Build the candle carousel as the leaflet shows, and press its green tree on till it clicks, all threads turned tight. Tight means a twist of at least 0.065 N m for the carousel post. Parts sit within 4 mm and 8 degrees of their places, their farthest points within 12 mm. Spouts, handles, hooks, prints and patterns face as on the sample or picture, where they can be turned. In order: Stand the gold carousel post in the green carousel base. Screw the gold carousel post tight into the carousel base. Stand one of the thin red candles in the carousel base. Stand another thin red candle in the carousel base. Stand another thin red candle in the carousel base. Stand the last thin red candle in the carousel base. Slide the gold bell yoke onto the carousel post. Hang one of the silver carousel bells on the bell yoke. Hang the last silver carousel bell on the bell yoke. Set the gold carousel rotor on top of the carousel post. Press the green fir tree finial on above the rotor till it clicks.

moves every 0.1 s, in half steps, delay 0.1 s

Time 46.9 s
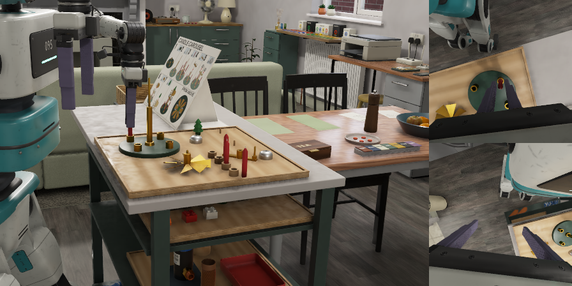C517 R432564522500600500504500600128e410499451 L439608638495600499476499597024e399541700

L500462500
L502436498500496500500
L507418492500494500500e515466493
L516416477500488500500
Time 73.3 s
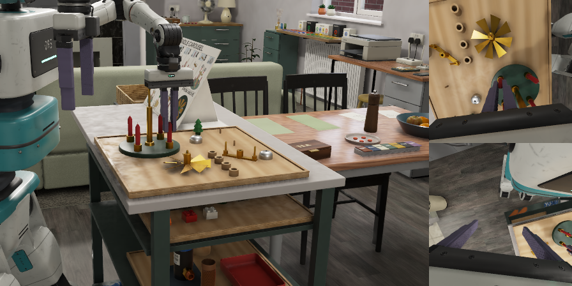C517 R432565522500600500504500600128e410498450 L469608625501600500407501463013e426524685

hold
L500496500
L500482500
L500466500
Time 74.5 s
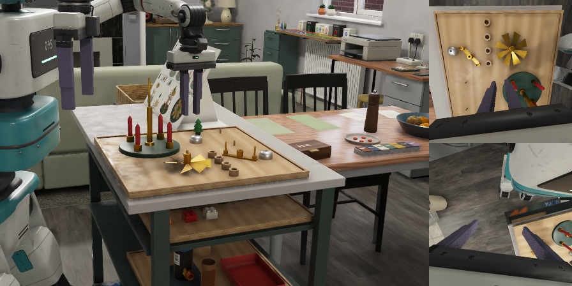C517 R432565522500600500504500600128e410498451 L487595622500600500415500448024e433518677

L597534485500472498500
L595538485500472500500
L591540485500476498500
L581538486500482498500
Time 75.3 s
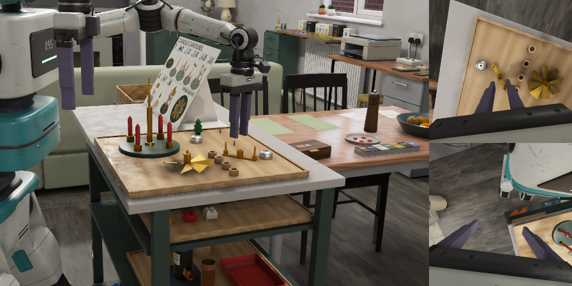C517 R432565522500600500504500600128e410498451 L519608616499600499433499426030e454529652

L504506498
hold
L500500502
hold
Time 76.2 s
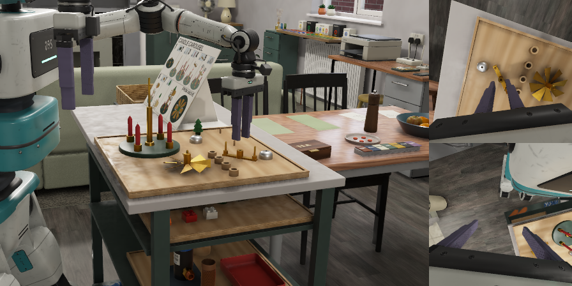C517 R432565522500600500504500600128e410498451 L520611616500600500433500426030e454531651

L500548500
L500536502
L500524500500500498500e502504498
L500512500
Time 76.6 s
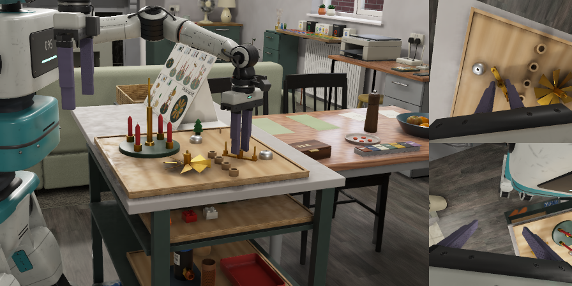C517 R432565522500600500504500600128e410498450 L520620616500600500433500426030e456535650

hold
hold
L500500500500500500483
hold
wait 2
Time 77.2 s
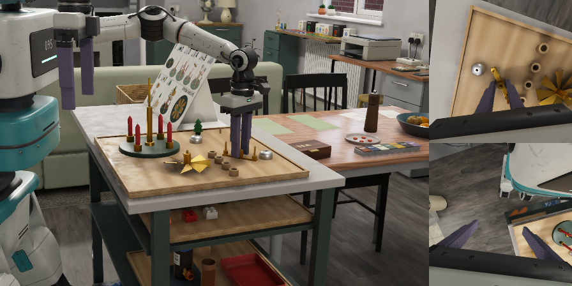C517 R432565522500600500504500600128e410498451 L520622616500600500433501426030e456535650

hold
hold
hold
hold
L500480500
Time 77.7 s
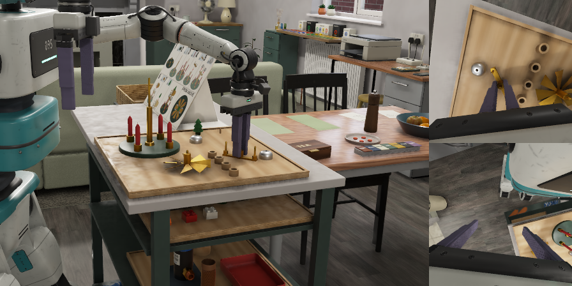C517 R432565522500600500504500600128e410498451 L520622616500600501433501426018e456535650

L498458500500502500500
L488430503500506500500
L471414506500512500500
L451408510500520500500
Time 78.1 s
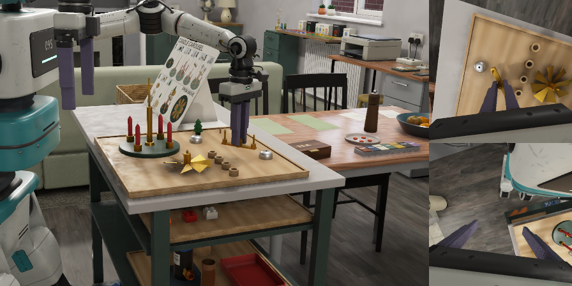C517 R432565522500600500504500600128e410498451 L518611617501600501430501428018e454531652

L435416513500526502500
L423424516500530502500
L416430520500532502500e445460558
L412434519500532502500e444466554
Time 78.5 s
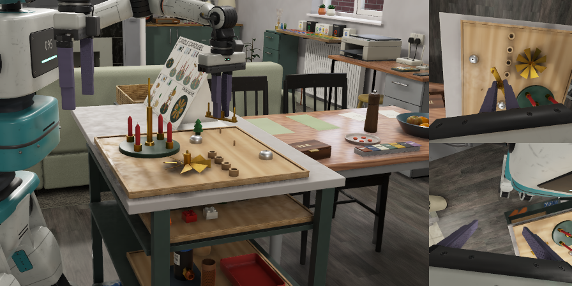C517 R432565522500600500504500600128e410498450 L504593620502600500417502444018e445520664

L410440519502532502500e442476552
L408444521502534502500e442486552
L406444521500534504500e440490550
L404448521500532504500
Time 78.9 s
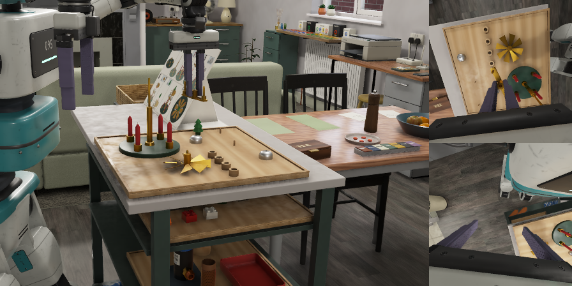C517 R432564522500600500504500600128e410499450 L484580625502600501406502466018e432514676

L404450521500530502500
L406454521500526502500
L412460519502520502500
L433472515502512502500
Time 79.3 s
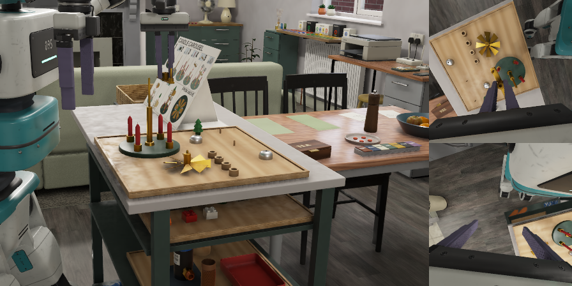C517 R432565522500600500504500600128e410498450 L464569629502600500401502487018e418515687

L453482508
L471492506
L486500503
hold
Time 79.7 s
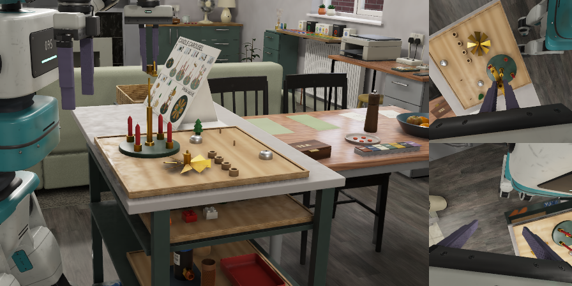C517 R432565522500600500504500600128e410498450 L455566631502600501401502490018e412517691

L498500500
hold
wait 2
L500506500498500500500
L500512502e494502504
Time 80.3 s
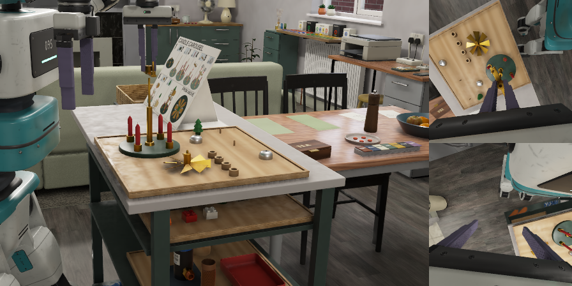C517 R432565522500600500504500600128e410498451 L454566631501600501401501490018e412517691

L502516502
L502518500
L500530500
L498542500
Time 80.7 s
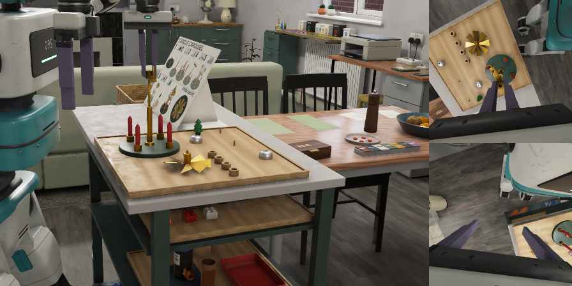C517 R432565522500600500504500600128e410498450 L454570632501600500401501490018e411519692

L500556500
L500564500
L500560500
L498550500
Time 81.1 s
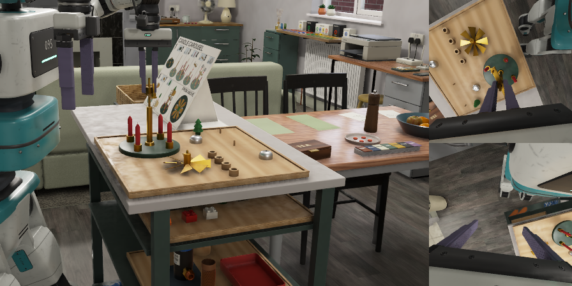C517 R432565522500600500504500600128e410498450 L454583632501600500401501490018e411523693

L500534500
L500522500e498502502
L500512500
hold
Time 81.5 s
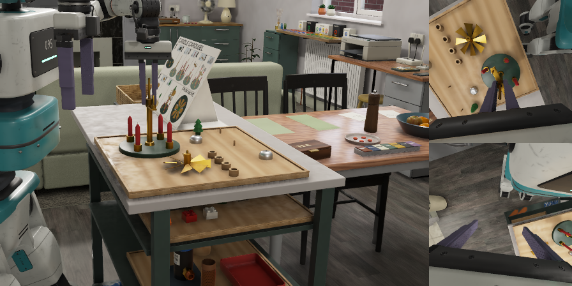C517 R432564522500600500504500600128e410498450 L454590632501600500401501490018e411526694

hold
L500502500500500502512
hold
hold
hold
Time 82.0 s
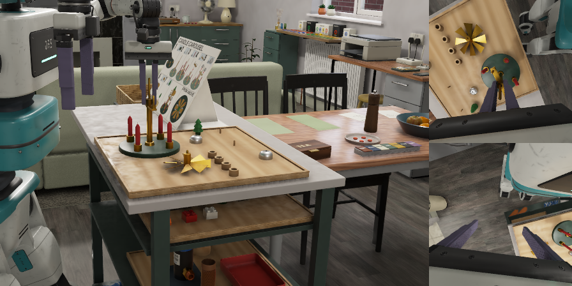C517 R432565522500600500504500600128e410498450 L454590632501600500401501490018e412526694

hold
hold
L500496500
L500482500
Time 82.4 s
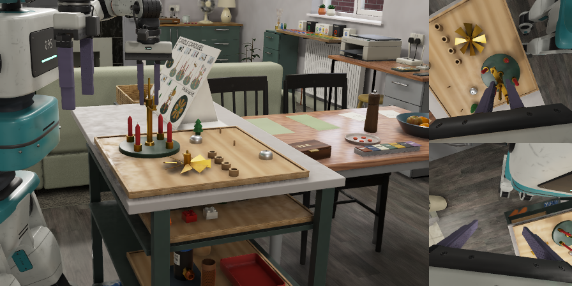C517 R432565522500600500504500600128e410498450 L454590632500600500401500490030e412526694

L500462500
L500436500
L500416500
L502416500e497466490
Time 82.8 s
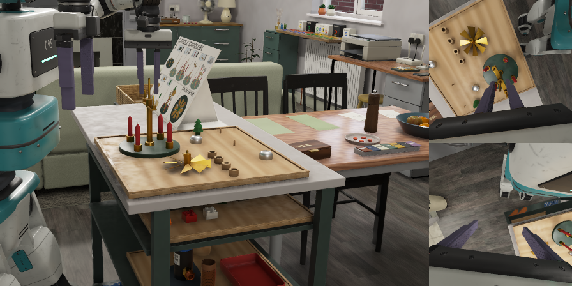C517 R432565522500600500504500600128e410498450 L454580632501600500401501490030e411523693

L504432502500500500500
L519456514
L538480525
L558510535500498500500
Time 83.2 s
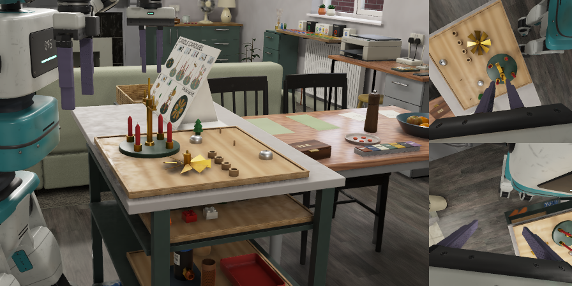C517 R432565522500600500504500600128e410498451 L457567634501600500401501490030e411518691

L567536541500496500521
L565560541500496500500
L561576539500496500500e514516499
L554584534502496500500e514516499
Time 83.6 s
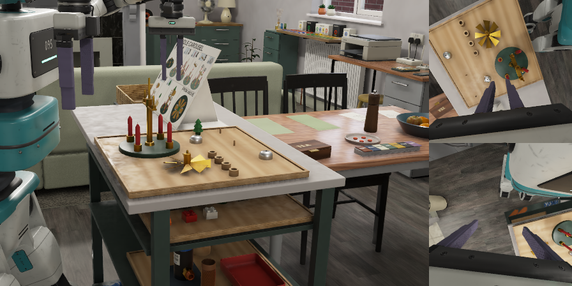C517 R432565522500600500504500600128e410498450 L471576642500600499401500488032e415521691

L548588530502496498500
L542594525500496498500
L538594525500496498500
L533592521500496498500
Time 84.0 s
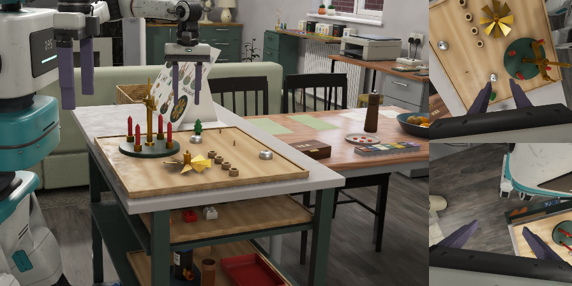C517 R432565522500600500504500600128e410498450 L481596648499600500401499484051e419526691

L527584516
L517564509
L510542505e510506495
L506524502
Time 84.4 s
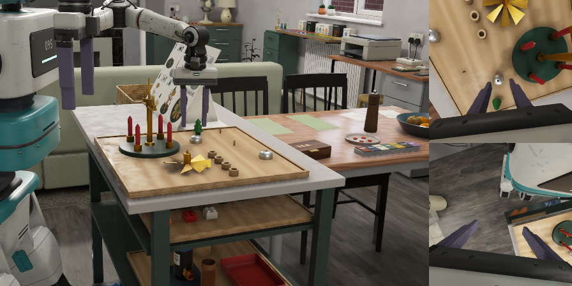C517 R432565522500600500504500600128e410498450 L486612651499600500401499483051e423531690

L502514500
hold
hold
hold
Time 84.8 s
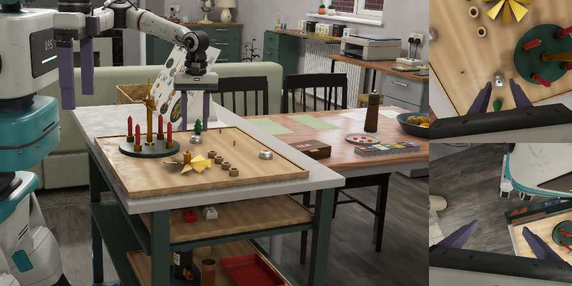C517 R432565522500600500504500600128e410499451 L487615651500600500401500483051e423532689

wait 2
L504510500
L508522501
L508530501
L504532500
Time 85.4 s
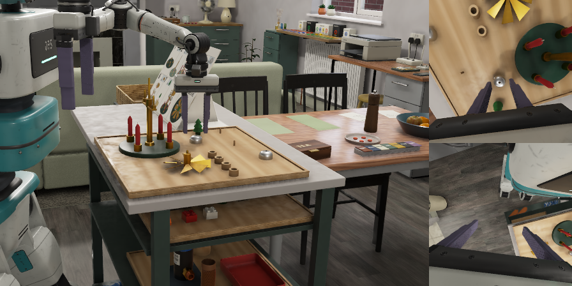C517 R432565522500600500504500600128e410499451 L487617652500600500401500483051e424532689

L500528500
L500518500500498500500
L500510500
L500502500
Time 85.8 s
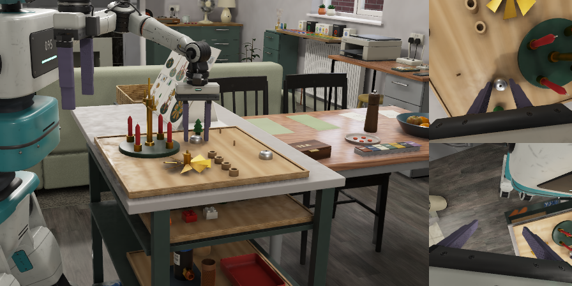C517 R432565522500600500504500600128e410499451 L488623652500600500402500482051e426534688

hold
L500498500500500500484
L500500500
hold
hold
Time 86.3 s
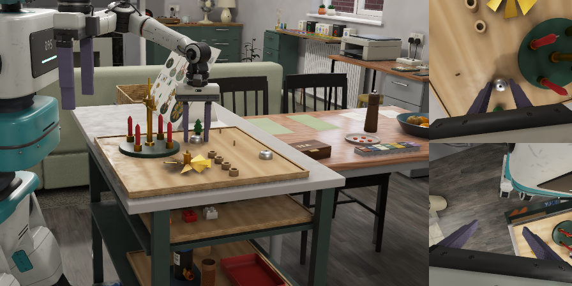C517 R432565522500600500504500600128e410499451 L488623652500600500402500482051e426534688

hold
hold
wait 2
L500482500
L498462500
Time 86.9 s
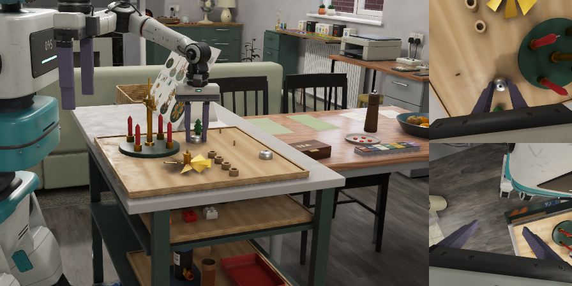C517 R432565522500600500504500600128e410499451 L488623652500600500402500482039e426534688

L486438497
L473422492500498500500
L459412487e467474513
L449412486502496502500
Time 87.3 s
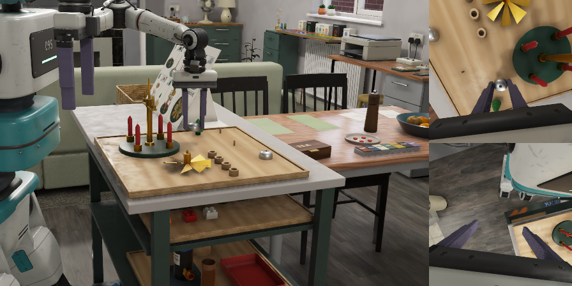C517 R432565522500600500504500600128e410499451 L485611651500600500402500482039e422531690

L441414485500494502500
L435416483500494502500
L431420483500496502500
L429424481500496502500
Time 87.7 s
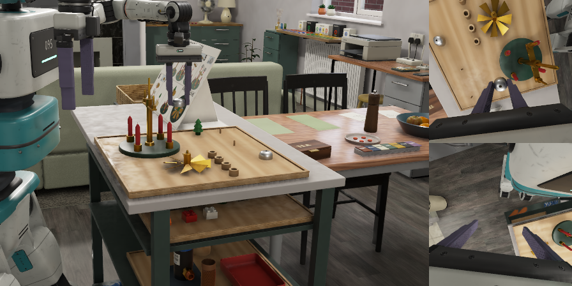C517 R432565522500600500504500600128e410498451 L472591648501600500402501478039e413528694

L425434480500496502500
L427446480500496504500e471492508
L441464483
L459480489
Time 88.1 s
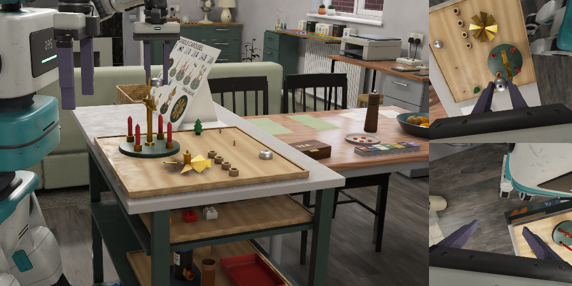C517 R432565522500600500504500600128e410498450 L457577644501600500403501475039e406527696

L476494494
L488502497
L494504498
hold
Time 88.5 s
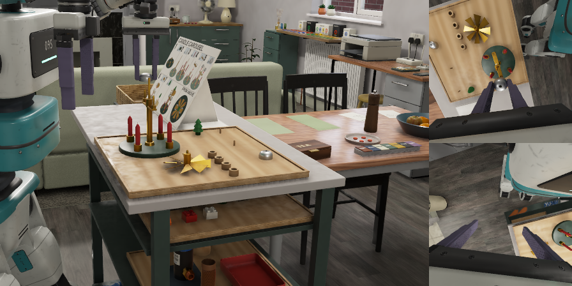C517 R432565522500600500504500600128e410498450 L451574642499600500403499475039e404527697

hold
hold
hold
L500512500500500498500
L498524500
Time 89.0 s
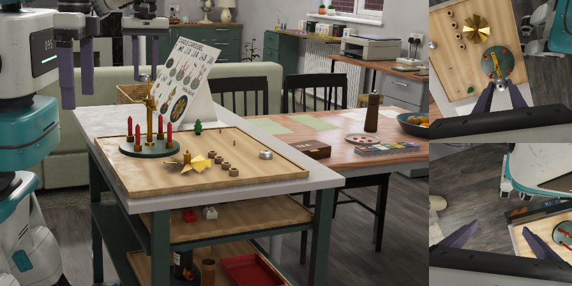C517 R432565522500600500504500600128e410498450 L450575642499600500403499475039e404527697

L498526500
L500522500
L500520500
L500518500
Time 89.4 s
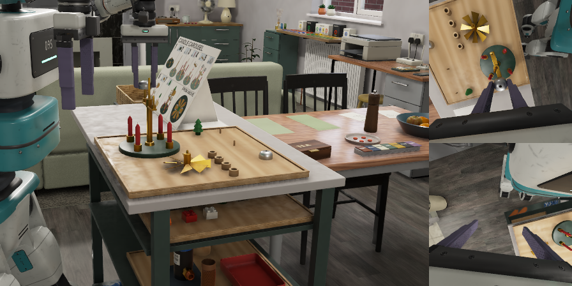C517 R432565522500600500504500600128e410498451 L450581642500600500403500475039e403530698

L500522500
L500526500
L502526500
L502520500
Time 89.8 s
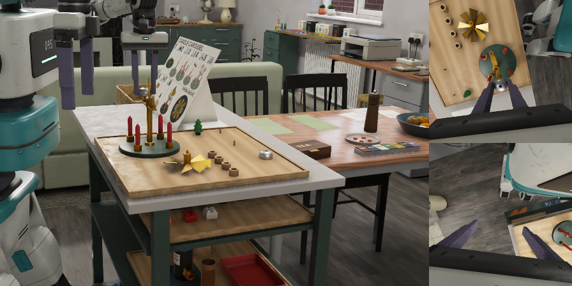C517 R432565522500600500504500600128e410498450 L450586642500600500403500475039e402532698

L502512500
hold
hold
L500500500500500500512
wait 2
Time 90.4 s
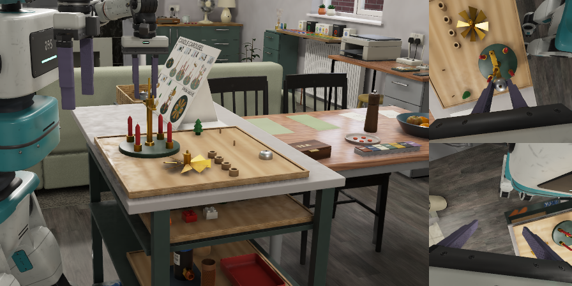C517 R432565522500600500504500600128e410498450 L450588642500600500403500475039e402533699

hold
hold
hold
L500496500
L502482500
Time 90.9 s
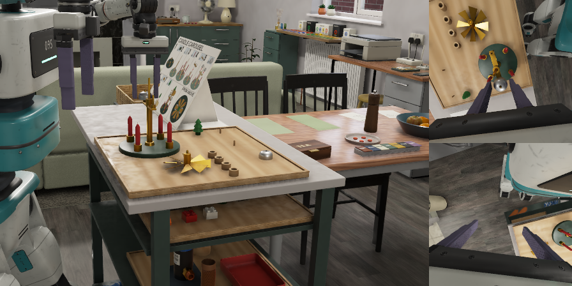C517 R432565522500600500504500600128e410498450 L450588642500600500403500475051e402533699

L506466500
L522456502498496500500
L544456501498492500500e523464486
L570468501498486500500e536458479
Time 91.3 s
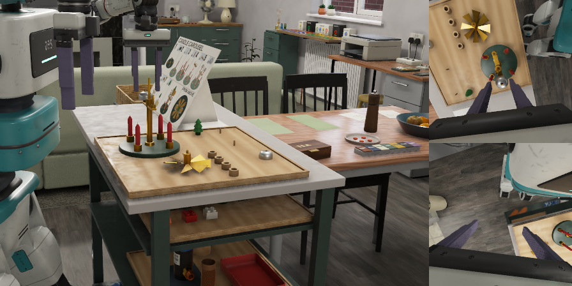C517 R432565522500600500504500600128e410498450 L452581642500600499404500474051e404530698

L592484499498480498500e548464474
L603502496496476498500e554472470
L605516492496472498500e557476466
L603526488496470496500e559482462
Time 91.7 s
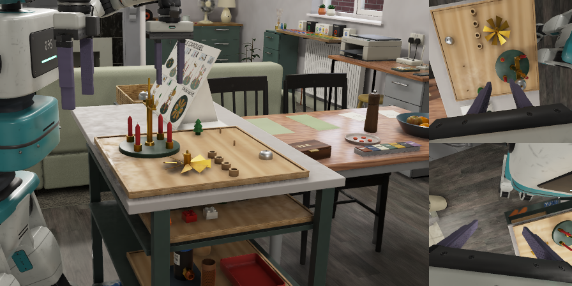C517 R432565522500600500504500600128e410498451 L471577642501600497408499461051e414522692

L602532482496470494500
L600538480496470494500
L598542477496470494500
L594546473496470494500
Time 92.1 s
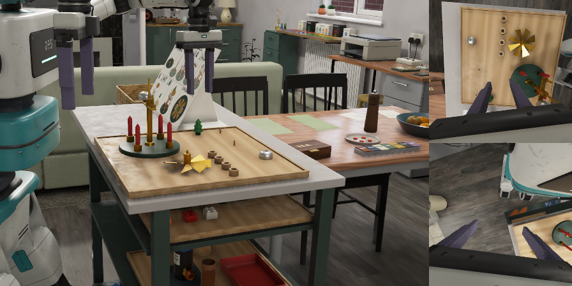C517 R432565522500600500504500600128e410498451 L493584638503600495419500441051e428519682

L593548471494470494500
L591550469496470494500e556514444
L589554467496468494500e557518438
L587556463496470494500
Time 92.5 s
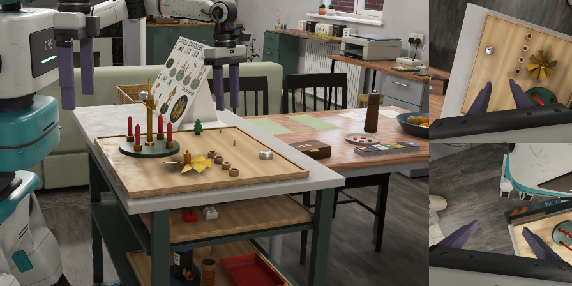C517 R432565522500600500504500600128e410498451 L513594632508599493435500424051e441522671

L583558462498474494500
L575558462498480494500
L565556463498486496500
L548544472500492496500
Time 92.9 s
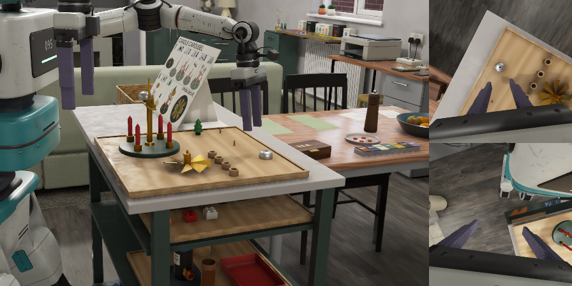C517 R432565522500600500504500600128e410498451 L531606623512599493450500413051e453530655

L532532480500496498500
L517520489
L506514494
L504506498500500498500
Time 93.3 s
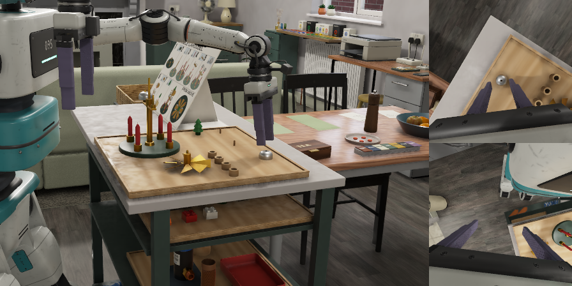C517 R432565522500600500504500600128e410498451 L538613619513599493454500411051e458537644

hold
hold
hold
hold
L500512498
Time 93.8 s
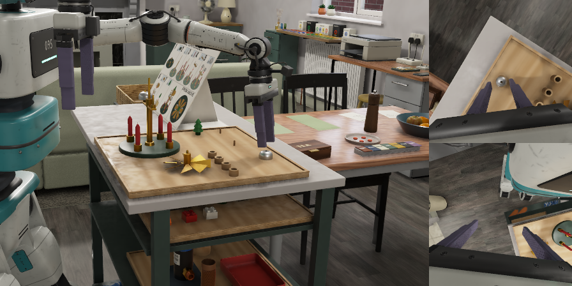C517 R432565522500600500504500600128e410498451 L539614618514599493454500411051e458538643

L500524494
L498532496
L500532498
L500528500
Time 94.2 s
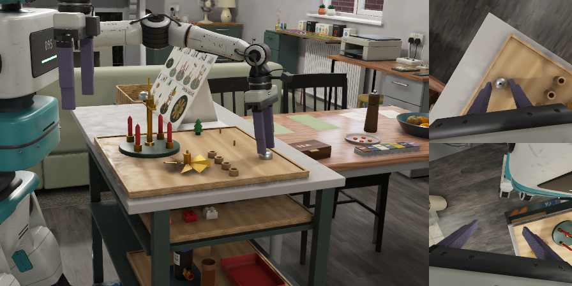C517 R432565522500600500504500600128e410498451 L539619618513599493454500411051e458540643

L500520500
hold
L500502500
L500500500500500500484
